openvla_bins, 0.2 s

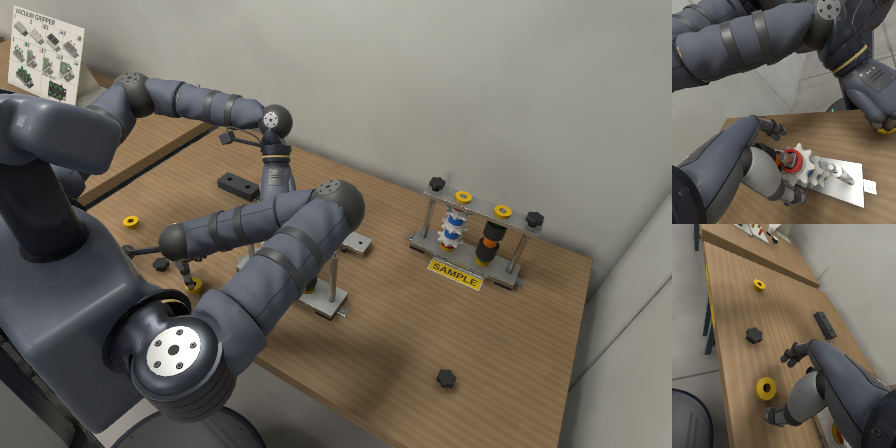R -341 108 1000, -4 73 69, -25 -67 70, 73, tips 15 3 124, 24 91 125, 7 91 125, -10 40 66, -21 39 59. L -145 -1 958, -8 73 67, -13 -68 72, 86, tips 15 4 124, 24 -98 126, 6 -97 126, -10 -41 65, -22 -40 58. Camera 849, 4 -73 -69

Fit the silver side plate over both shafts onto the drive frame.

128 128 128 128 128 128 193 128 128 128 128 128 128 128 128 128 128 128 128 128 128 128 135 113 113 128 124 124 229 128 128 128 128 128 128 128 128 128 128 129 128 128 128 128
